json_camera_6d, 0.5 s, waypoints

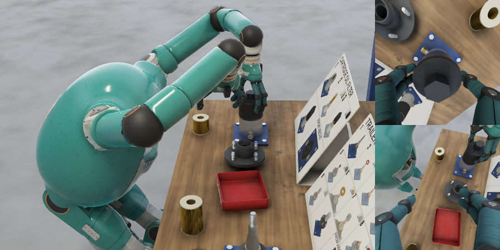R 86 -61 1457, -9 49 87, 97 -15 18, 85, tips 0 -52 145, 12 50 147, -12 50 147. L 214 -76 1737, 5 89 46, -48 -39 79, 82, tips 0 50 145, 12 -50 146, -12 -49 146. Base. Camera 870, -5 -89 -46
{"right": {"position": [0.086, -0.061, 1.457], "rotation": [-0.218, -0.858, 0.465, 0.972, -0.150, 0.180], "gripper": 0.085, "thumb": [0.000, -0.052, 0.145], "index": [0.012, 0.050, 0.147], "middle": [-0.012, 0.050, 0.147]}, "left": {"position": [0.214, -0.076, 1.737], "rotation": [-0.873, 0.261, -0.411, -0.485, -0.385, 0.785], "gripper": 0.082, "thumb": [0.000, 0.050, 0.145], "index": [0.012, -0.050, 0.146], "middle": [-0.012, -0.049, 0.146]}, "base": [0.000, 0.000, 0.000]}

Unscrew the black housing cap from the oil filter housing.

{"right": {"position": [0.086, -0.061, 1.457], "rotation": [-0.218, -0.858, 0.465, 0.972, -0.150, 0.180], "gripper": 0.085, "thumb": [0.000, -0.052, 0.145], "index": [0.012, 0.051, 0.147], "middle": [-0.012, 0.051, 0.147]}, "left": {"position": [0.215, -0.076, 1.737], "rotation": [-0.887, 0.251, -0.389, -0.460, -0.391, 0.797], "gripper": 0.059, "thumb": [0.000, 0.033, 0.144], "index": [0.012, -0.034, 0.146], "middle": [-0.012, -0.034, 0.146]}, "base": [0.000, 0.000, 0.000]}
